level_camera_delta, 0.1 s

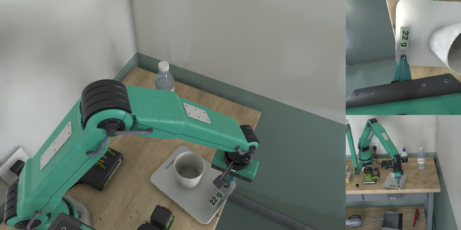R 163 768 347, 0 100 0, -91 0 41, 0. Camera 828, 0 80 60, 100 0 0

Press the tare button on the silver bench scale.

R500502500500500500500
